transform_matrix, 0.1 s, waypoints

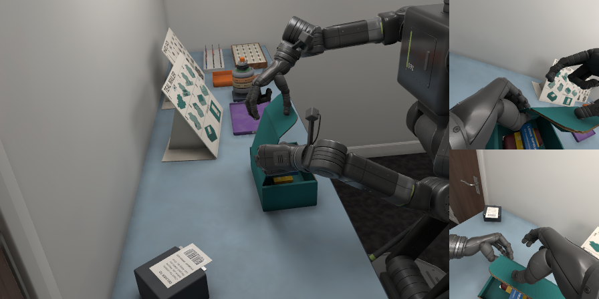R 511 143 1164, -5 37 -93, 99 15 0, 65, tips 16 8 125, 23 89 125, 6 88 126, -10 40 66, -22 39 60. L 526 177 1077, 2 -93 -38, -100 -4 3, 3, tips 10 -29 124, 20 -43 121, 2 -51 123, -12 -54 121, -29 -57 111. Base. Camera 636 1140 1617, 1 -88 -48, -100 4 -8
right matrix: -0.136 0.989 -0.053 0.511 0.917 0.146 0.371 0.143 0.375 0.002 -0.927 1.164; gripper: 0.065; thumb: 0.016 0.008 0.125; index: 0.023 0.089 0.125; middle: 0.006 0.088 0.126; ring: -0.010 0.040 0.066; little: -0.022 0.039 0.060
left matrix: 0.042 -0.999 0.024 0.526 -0.375 -0.038 -0.926 0.177 0.926 0.030 -0.376 1.077; gripper: 0.003; thumb: 0.010 -0.029 0.124; index: 0.020 -0.043 0.121; middle: 0.002 -0.051 0.123; ring: -0.012 -0.054 0.121; little: -0.029 -0.057 0.111
base: 0.000 0.000 0.000

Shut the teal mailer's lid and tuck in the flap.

right matrix: -0.166 0.984 -0.069 0.499 0.905 0.180 0.386 0.144 0.393 0.001 -0.920 1.132; gripper: 0.070; thumb: 0.015 0.001 0.124; middle: 0.006 0.088 0.125; little: -0.021 0.039 0.059
left matrix: -0.034 -0.997 0.064 0.522 -0.380 -0.046 -0.924 0.177 0.925 -0.056 -0.377 1.071; gripper: 0.000; thumb: 0.015 -0.069 0.105; index: 0.020 -0.040 0.120; middle: 0.006 -0.038 0.116; ring: -0.012 -0.052 0.119; little: -0.030 -0.048 0.108
